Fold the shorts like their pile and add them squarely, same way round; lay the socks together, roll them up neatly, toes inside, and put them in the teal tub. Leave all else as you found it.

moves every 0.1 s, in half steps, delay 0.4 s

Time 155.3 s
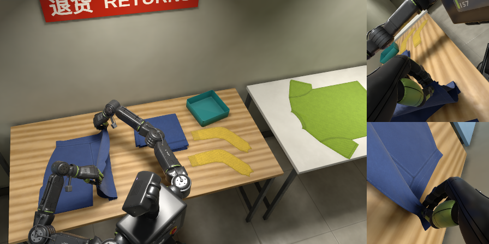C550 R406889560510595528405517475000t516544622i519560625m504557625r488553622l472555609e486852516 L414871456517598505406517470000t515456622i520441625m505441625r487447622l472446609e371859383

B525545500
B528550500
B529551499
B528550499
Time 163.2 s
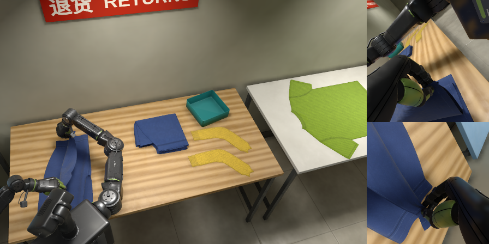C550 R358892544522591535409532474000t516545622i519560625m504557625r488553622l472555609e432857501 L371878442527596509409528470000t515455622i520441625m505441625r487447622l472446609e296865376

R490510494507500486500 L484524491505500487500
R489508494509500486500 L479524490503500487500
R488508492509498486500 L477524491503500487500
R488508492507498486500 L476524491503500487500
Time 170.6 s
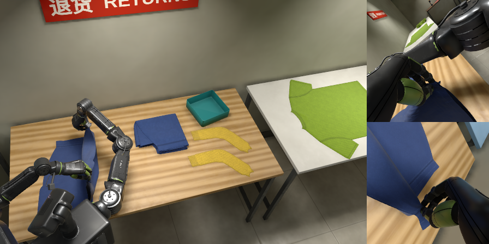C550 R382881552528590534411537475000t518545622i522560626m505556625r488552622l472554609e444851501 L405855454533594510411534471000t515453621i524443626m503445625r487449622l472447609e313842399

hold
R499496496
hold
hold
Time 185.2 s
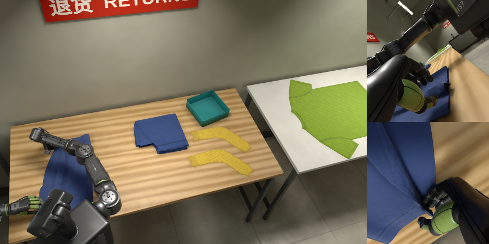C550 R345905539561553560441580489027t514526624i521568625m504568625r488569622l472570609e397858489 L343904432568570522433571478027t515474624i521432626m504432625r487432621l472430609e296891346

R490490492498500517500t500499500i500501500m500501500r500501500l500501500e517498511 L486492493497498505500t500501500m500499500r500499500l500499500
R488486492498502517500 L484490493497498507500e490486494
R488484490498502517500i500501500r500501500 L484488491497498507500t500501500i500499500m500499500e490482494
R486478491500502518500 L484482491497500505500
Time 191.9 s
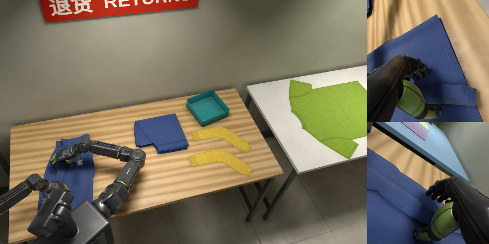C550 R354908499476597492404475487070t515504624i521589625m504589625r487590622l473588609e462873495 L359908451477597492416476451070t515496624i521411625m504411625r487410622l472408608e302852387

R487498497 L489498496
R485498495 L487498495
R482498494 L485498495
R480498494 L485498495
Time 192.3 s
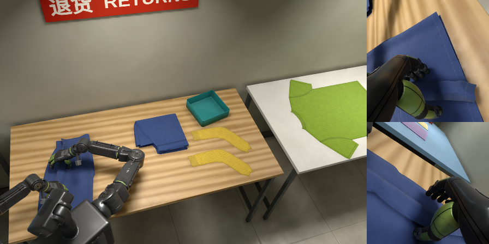C550 R352908499476597492404475487070t515504624i521589625m504589625r487590622l473588609e461874495 L357909451477597492416476451070t515496624i521411625m504411625r487410622l472408608e301853386

R478498494 L483498496
R476496495 L483498496
R476496493 L480498494
R476498495 L478498494
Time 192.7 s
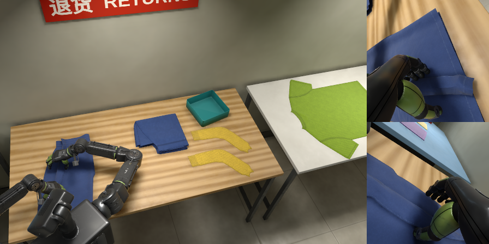C550 R349908499476597491404475488070t515504624i521589625m504589625r487590622l473588609e458875496 L354909450477597492416476451070t515496624i521411625m504411625r487410622l472408608e300853384

R474498493 L478498494
R474498493 L480498494
R474498493e476498503 L478498494
R474498495 L478498494
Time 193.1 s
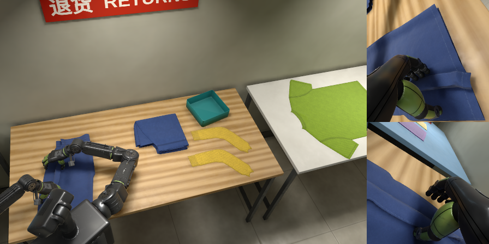C550 R344908498476597492404475488070t515504624i521589625m504589625r487590622l473588609e453876496 L350909450477597492416476451070t515496624i521410625m504411625r487410622l472408608e298854382

R476496495 L480498494
R478498494 L480498494e494494489
R478496494 L478498493
R478496494 L480498494
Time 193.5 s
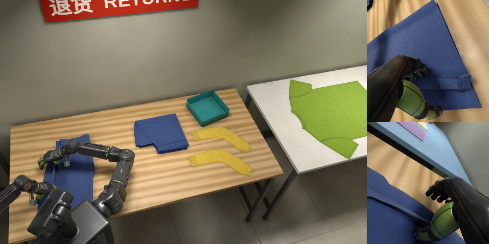C550 R338908497476597492404475487070t515504624i521589625m504589625r487590622l473588609e447877497 L345909449477597492416476451070t515496624i521410625m504411625r487410622l472408608e297854379

R478496494502500502500 L482498494
R480498494 L480498494
R481498496 L480498494
R483498496 L483498496
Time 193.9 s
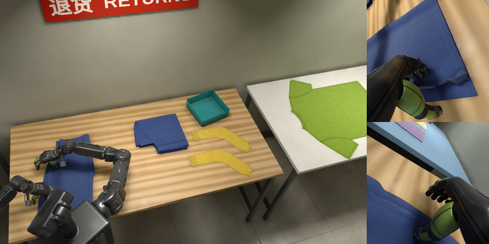C550 R333908497476597492404475488070t515504624i521589625m504589625r487590622l473588609e442877497 L340909448477597492416476451070t515496624i521410625m504411625r487410622l472408608e295853377

R483498496 L483498496
R485498495 L485498495
R485496495 L485498495
R487496495 L485498495
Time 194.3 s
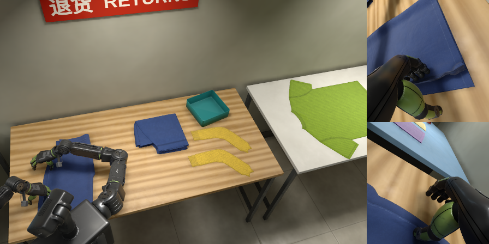C550 R328908496475597492404474487070t515504624i521589625m504589625r487590622l473588609e438878497 L336909447477597492416476451070t515496624i521410625m504411625r487410622l472408608e294854374

R489498496 L487498495
R489498496 L489498494
R489496496 L491498496
R491498496 L491498496
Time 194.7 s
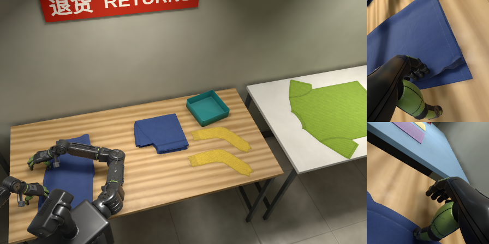C550 R325908495475597492404474487070t515504624i521589625m504589625r487590622l473588609e434878497 L332909447477597492416476451070t515496624i521410625m504411625r487410622l472408608e293854373

R493498497 L491498496
hold
hold
hold
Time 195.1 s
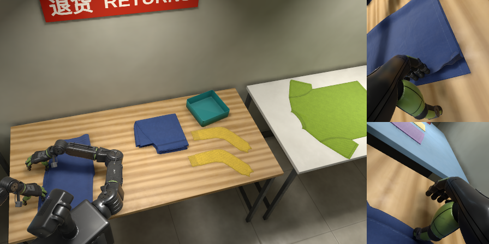C550 R322908495475597492404474487070t515504624i521589625m504589625r487590622l473588609e431878497 L330909446477597492416476451070t515496624i521410625m504411625r487410622l472408608e293854371

R500492498 L507496494
R500486498500500498500 L512496489
R502482498500502498500 L515494486502500500500
R502480498502502498500 L519494486
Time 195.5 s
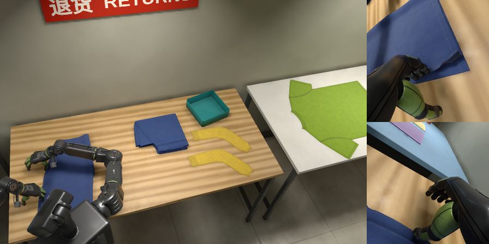C550 R321908495475597492404474487070t515504624i521589625m504589625r487590622l473588609e430878496 L329909446477597492416476451070t515496624i521410625m504411625r487410622l472408608e293854371

R504480499502502498500 L519494486
R504480501 L519496486
R505478503499502496500 L519496486
R507476503 L519496484e497490497
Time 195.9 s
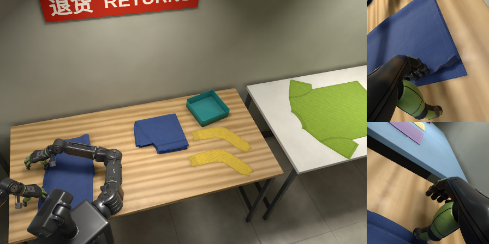C550 R321906495476597492404475488070t515504624i521589625m504589625r487590622l473588609e430877497 L331908444477597493416477451070t515496624i521410625m504411625r487410622l472408608e292854370

R508476500501502496500 L519496482
R509474502501502496500 L516496480
R513474505501506496500 L516498478500506500500
R520472508501512494500 L516500478498510498500
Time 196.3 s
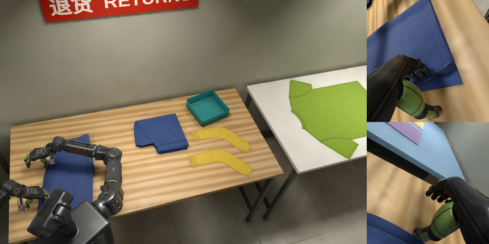C550 R322902496478597493403477489070t515504624i521589625m504589625r487590622l473588609e430875497 L335908442477597493416477451070t515496624i521410625m504411625r487410622l472408608e292854369

R531470512500516492500 L516502478498510498500
R538470516500516492500 L515502476498512498500
R543472519500516492500 L513502477496512499500
R545472519500516492500e536474506 L511502477496512501500
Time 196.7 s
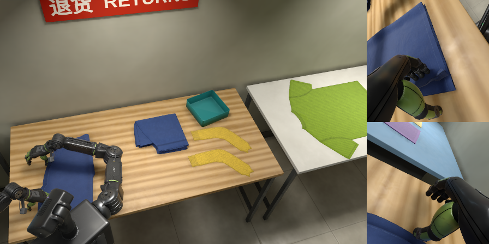C550 R325897497481598494402481493070t515504624i521589625m504589625r487590622l473588609e430872498 L339907437477597494415477453070t515496624i521410625m504411625r487410622l472408608e291852368

R545476519499516494500 L510502479498512500500
R541480520499514494500 L506502480498510498500
R536484523501512494500 L498502482
R532486524501510494500 L490500482
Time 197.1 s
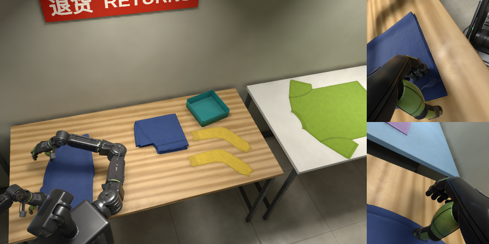C550 R334891502487599496401487505070t515504624i521589625m504589625r487590622l473588609e436868500 L342908433477597493411476461070t515496624i521410625m504411625r487410622l472408608e291853367

R530488524501510494500 L484500481
R528490525501510496500 L480500482
R527492521501510496500 L478500484
R527494519501510496500 L477500487
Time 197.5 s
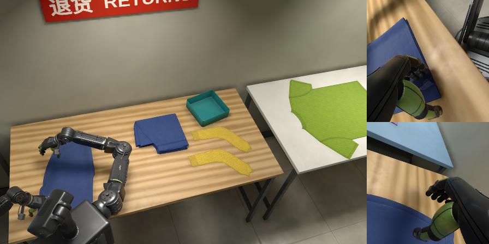C550 R343887507491600497402491516070t515504624i521589625m504589625r487590622l473588609e443864500 L343909429477597493409476467071t515496624i521410625m504411625r487410622l472408608e291854366

R526496517501508496500 L476500485
R526498515501508496500 L476500485e496494480
R523498511501508496500 L476500485
R523498511501508496500 L475500487
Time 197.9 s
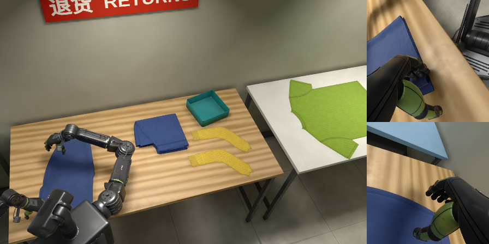C550 R349886512494600498403495523070t515504624i521589625m504589625r487590622l473588609e447862500 L339909426477597493409476467071t515496624i521410625m504410625r487410622l472408608e289855361

R523498511503508495500 L477500489m501501501
R521496510501508496500 L481500490
R518496508502506498500 L486496493
R517496511502506498500 L489492496m500501500
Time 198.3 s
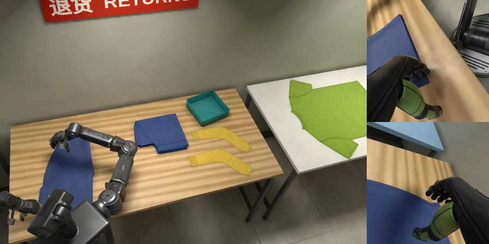C550 R355886516497600499404498529070t515504624i521589625m504589625r487590622l473588609e450861500 L333909423477597493409476467071t515496624i521410625m504410625r487410622l472408608e288854356

R516498509500506500500 L489486498
R516498509500504500500 L492480500
R516498507500504500500 L492474502m500500499
R514498507500504500500 L492470502
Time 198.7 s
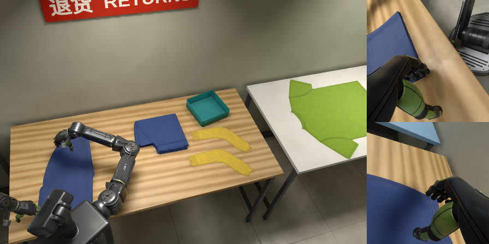C550 R359886519500600500406500534070t515504624i521589625m504589625r487590622l473588609e453860500 L329909422477597493409476467071t515496624i521410625m504411626r487410622l472408608e287855352

R511498506500504500500 L494468501m500499500
R510498506500504500500 L497470503
R510496506 L497472505
R509496504500502500500 L497474503
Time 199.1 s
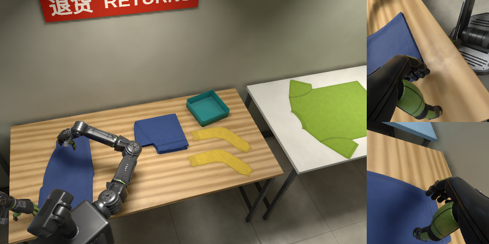C550 R363886521500600500407500538070t515504624i521589625m504589625r487590622l473588609e456860499 L327905422477597493409476467070t515496624i521410625m504411625r487410622l472408608e287853352

L498484500
R502498498 L502494498
hold
hold
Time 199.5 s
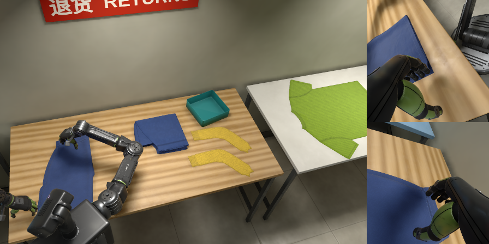C550 R365886523500600499408500540070t515504624i521589625m504589625r487590622l473588609e458860499 L326899423477597493409476467071t515496624i521410625m504410625r487410622l472408608e288850353

hold
R497496497 B500500499
R493496495 B500500498
R490498494 B500500496
R488498492502498500500 L500498498 B500499494
R484498491502496500500 B501499492
R481498490500496500500 B501499491
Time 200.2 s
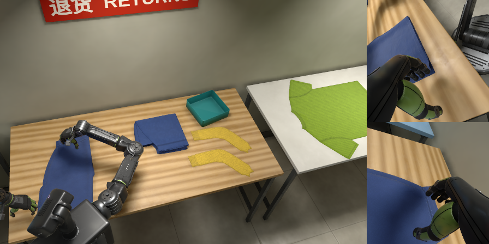C550 R365886523500600499408500540070t515504624i521589625m504589625r487590622l473588609e458860498 L327897424477597493409476467071t515496624i521410625m504410625r487410622l472408608e288850353

R477498489500496500500 B501499489
R472496486500494500500 B500499487
R470496484500494500500 B500499486
R470496484500494500500 B501499485
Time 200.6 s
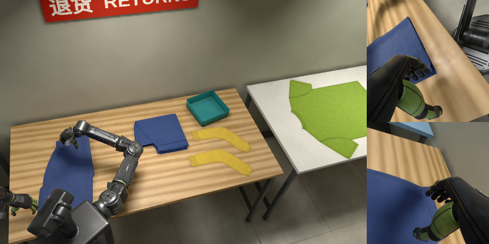C550 R365886523500600500409500540070t515504624i521589625m504589625r487590622l473588609e458860499 L327897425477597493408476468071t515496624i521410625m504410625r487410622l472408608e287850356

R466496483500494500500e468498505 B501499484
R461498482500492500500e466498505 B501499482
R459498480500492500500e466498505 B501499481
R459498480500492500500 B501498480
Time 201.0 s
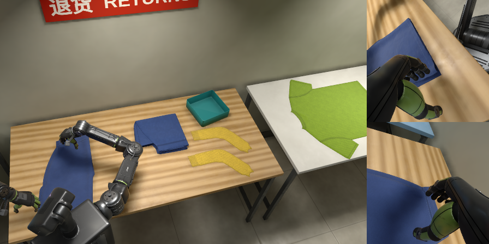C550 R365886523500600500408500540070t515504624i521589625m504589625r487590622l473588609e458861498 L330897429477597494407476472071t515496624i521410625m504410625r487410622l472408608e287850361

R457496479502492502500 B501498479
R457498479502492502500 B501498478
R454498477500490500500 B502498478
R452498476500490500500 B502498477
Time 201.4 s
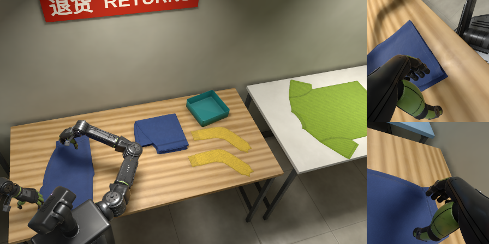C550 R364886523500600499408501540070t515504624i521589625m504589625r487590622l473588609e457861498 L332897433477597495406476476071t515496624i521410625m504410625r487410622l472408608e286850368

R450498478500490500500 B501498477
R450496478500490500500 B501498476
R452496476500490500500 B501498476
R450498476500492502500 B501499476
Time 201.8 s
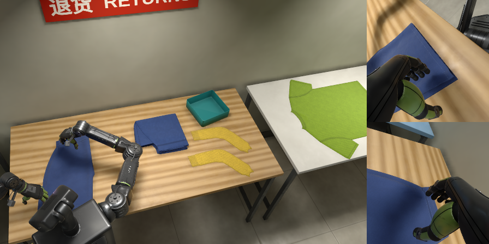C550 R364886523500600500408500540070t515504624i521589625m504589625r487590622l473588609e457861497 L337897440476597497404476483071t515496624i521410625m504410625r487410622l472408608e286849377

R450498476500492502500 B501499476
R450496476500490500500 B502498476
R450498476500490500500e457492501 B502498476
R452500478500490500500 B501498477
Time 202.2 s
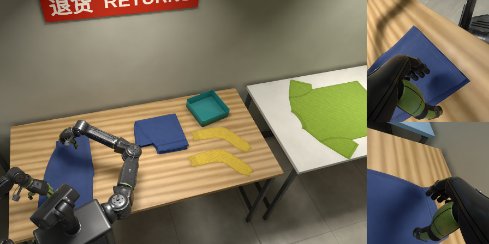C550 R364886523500600499408501540070t515504624i521589625m504589625r487590622l473588609e456861495 L342897446476597499403476490071t515496624i521410625m504410625r487410622l472408608e287849387

R454498477502490500500 B501498477
R456496477502492500500 B501498478
R457496481500492502500 B501498479
R457498481500492502500 B501498480
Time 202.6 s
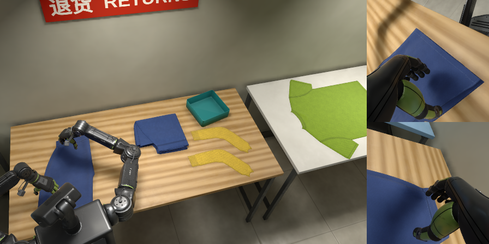C550 R364886523500600499408500540070t515504624i521589625m504589625r487590622l473588609e455860493 L347897452476597500403476498071t515496624i521410625m504410625r487410622l472408608e288849397

R459498480500492500500 B501499480
R463498481500492500500 B501499481
R466498483500492500500 B501499483
R468498484500494500500 B501499484
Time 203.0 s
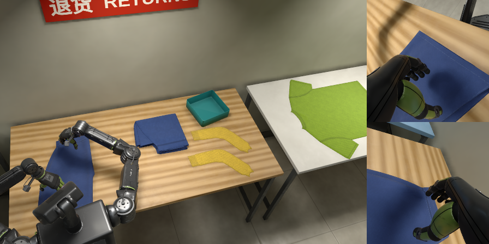C550 R364886523500600500408500540070t515504624i521589625m504589625r487590622l473588609e455860491 L353897457476597502403476504071t515496624i521410625m504410625r487410622l472408608e290849406

R470498486500496500500 B501499486
R474496485500494502500 B501499487
R477496489 B501499488
R481498490500496500500 B500499490
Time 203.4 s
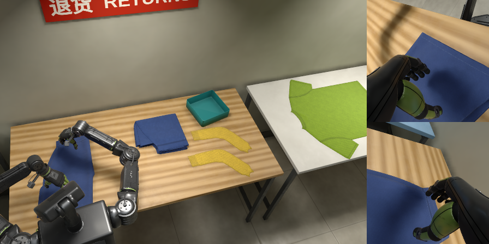C550 R364886523500600500408500539070t515504624i521589625m504589625r487590622l473588609e454859489 L358897461477597503403476510071t515496624i521410625m504410625r487410622l472408608e293849414

R484498491 B500499492
R488496492502498500500 B500499493
R490496494502498500500 B501500494
R495498495500498500500
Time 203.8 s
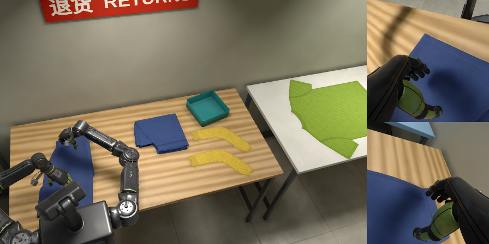C550 R364886523500600499408500540070t515504624i521589625m504589625r487590622l473588609e454859487 L361897463477597504404476514071t515496624i521410625m504410625r487410622l472408608e294849420

R497498497 B500500499
hold
R502498498
hold
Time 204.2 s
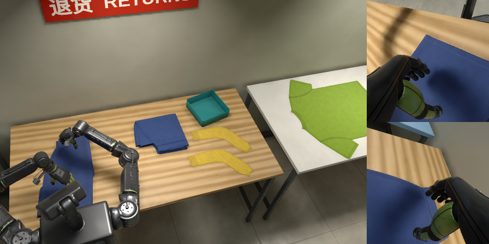C550 R364885523500600500408500540070t515504624i521589625m504589625r487590622l473588609e453859487 L364897465477597505404476516071t515496624i521410625m504410625r487410622l472408608e295849422

hold
hold
hold
R504498501 L499494504500494498500
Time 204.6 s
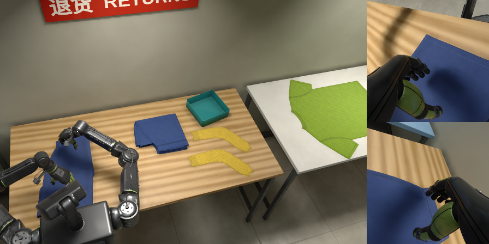C550 R364886522500600500408500540070t515504624i521589625m504589625r487590622l473588609e453859486 L364897465477597505404476516071t515496624i521410625m504410625r487410622l472408608e295849423

R507498505500502500500t500501500i500499500r500499500l500503499 L496490511502488498500t500499500i500501500m500501500
R510498506498504502500 L493490516501484496500
R510498506498504502500t500502500 L493490516501484496500t500498500r500501500
R511498506498504502500t500501500 L493490516501484496500t500499500l501502501
R511498506498504500500t500502500i500499500m500499500l499501500 L492488518501482496500
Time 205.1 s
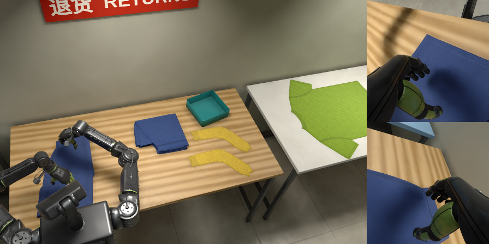C550 R364886523500600500408500540070t515504624i521589625m504589625r487590622l473588609e453859486 L363897465477597504404477514071t515496624i521410625m504410625r487410622l472408608e295849422

R512498508500504500500t499500500 L492488520501480496500l500501500
R510498508500506502500t500502500r500499500 L492490520501480496500i500501500m500501500
R512500510498506502500t499500500 L492490520501478496500
R512500510498504502500t500501500m500499500 L491488523501478494500t500498500r500501500
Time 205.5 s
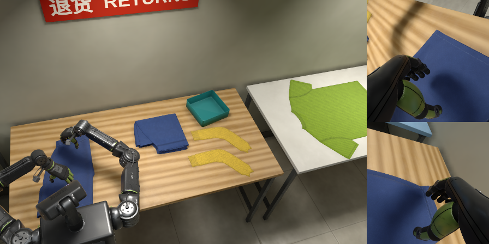C550 R365886524499600499410500543069t515505624i521589625m504589625r487589622l473590609e455859487 L362895469480598503402480503069t515495624i521411625m504411625r487411622l472409608e294849421

R512500510498504502500t500499500 L489488525501478494500t500499500
R512500510498506500500t500501500i500499500r500499500l500499500 L489490525501476494500t500498500i500501500l499497499
R512500510498506500500t501500500 L489490527501474494500t501500500m500501500
R510500510498506502500t500501500 L489490527503474493500t500498500r500501500l500498499e497492495
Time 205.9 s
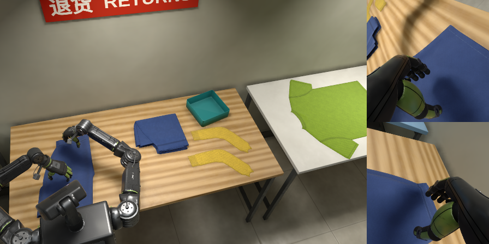C550 R368886527498600498411499546067t515506624i521588625m504588625r487589622l472590609e456860487 L360893473483599500402484487068t515495624i521412625m504412625r487411622l473413610e293849420

R511502512498506502500m500499500 L490490529503474493500t500500501i500501500l499496499
R513500512498506502500t500501500i500499500r500499500 L490490529501472494500t500499500m500501500r500501500
R511500512498506502500 L490492529501472494500
R509500512498508502500t500501500l500499500 L488492531503470493500t500501500i500501500r500501500l500501500
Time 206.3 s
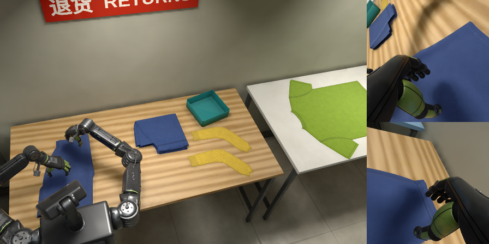C550 R370886529497600497413499549066t515506624i521587625m504588625r487588622l472589609e458860487 L357891479489599498406489469066t515493624i521413625m504412625r487412622l473413610e293849419

R509502512498508502500m500499500 L489492533503470493500t499500500m500501500
R511502512498506502500r500499500 L491494533500470492500t500499500r500501500
R509502512498506502500i500499500m500499500 L491494533500470492500t500493500i500503500m500501500
R507502513498508502500t500501500r500499500l500499500 L491494533503468493500t501500500i500501500r500501500l500501500
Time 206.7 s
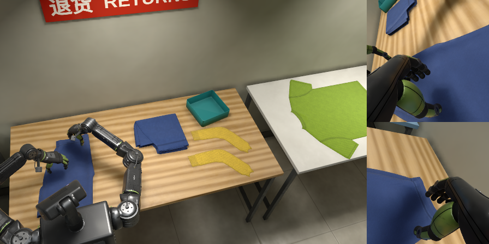C550 R372887532495600495416498553064t515507624i521586625m504587625r487587622l472589609e459861487 L355890486494600497414494450064t515492624i521413625m504413625r487413622l472410609e292848418

R506502511498508502500t500506500i500497500m500499500 L491494533503468493500t500501500m500501500
R506502511498506502500t500501500i500499500m499500500r500499500 L491496535502468491500t500502500m500501500r500501500
R505502513498508502500t500505500i500497500m500498500 L492496537502468491500e506492507
R501504512498508502500t500498500i500501500m500499500 L492498537500470492500
